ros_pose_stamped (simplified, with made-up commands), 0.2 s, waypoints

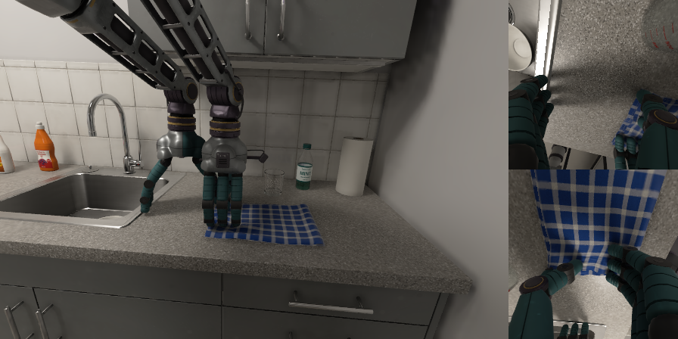R 806 -218 941, 1 1 -100, -99 -13 -1, 56, tips 0 -39 230, 37 44 234, 0 45 234, -37 43 234. L 874 -64 941, -1 3 -100, 32 -95 -3, 201, tips 0 116 232, 37 -113 235, 0 -112 235, -37 -113 235. Camera 183 -341 1271, 95 6 -29, 7 -100 4
right_pose: {position: {x: 0.8058, y: -0.2184, z: 0.9413}, orientation: {x: -0.751, y: 0.661, z: -0.003, w: 0.007}}
right_gripper: {position: 0.0557}
right_thumb: {thumb_x: 0.0000, thumb_y: -0.0390, thumb_z: 0.2297}
right_index: {index_x: 0.0368, index_y: 0.0440, index_z: 0.2339}
right_middle: {middle_x: 0.0000, middle_y: 0.0450, middle_z: 0.2340}
right_ring: {ring_x: -0.0368, ring_y: 0.0434, ring_z: 0.2335}
left_pose: {position: {x: 0.8744, y: -0.0643, z: 0.9406}, orientation: {x: -0.987, y: -0.162, z: 0.001, w: 0.015}}
left_gripper: {position: 0.2006}
left_thumb: {thumb_x: 0.0000, thumb_y: 0.1164, thumb_z: 0.2315}
left_index: {index_x: 0.0368, index_y: -0.1129, index_z: 0.2348}
left_middle: {middle_x: 0.0000, middle_y: -0.1125, middle_z: 0.2349}
left_ring: {ring_x: -0.0368, ring_y: -0.1128, ring_z: 0.2347}

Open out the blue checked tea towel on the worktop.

right_pose: {position: {x: 0.8104, y: -0.2178, z: 0.9377}, orientation: {x: -0.750, y: 0.661, z: -0.007, w: 0.009}}
right_gripper: {position: 0.0779}
right_thumb: {thumb_x: 0.0000, thumb_y: -0.0535, thumb_z: 0.2314}
right_index: {index_x: 0.0369, index_y: 0.0537, index_z: 0.2353}
right_middle: {middle_x: 0.0000, middle_y: 0.0532, middle_z: 0.2355}
right_ring: {ring_x: -0.0369, ring_y: 0.0540, ring_z: 0.2354}
left_pose: {position: {x: 0.8738, y: -0.0621, z: 0.9372}, orientation: {x: -0.986, y: -0.166, z: 0.003, w: 0.030}}
left_gripper: {position: 0.1980}
left_thumb: {thumb_x: 0.0000, thumb_y: 0.1130, thumb_z: 0.2328}
left_index: {index_x: 0.0369, index_y: -0.1129, index_z: 0.2349}
left_middle: {middle_x: 0.0000, middle_y: -0.1129, middle_z: 0.2354}
left_ring: {ring_x: -0.0369, ring_y: -0.1127, ring_z: 0.2348}
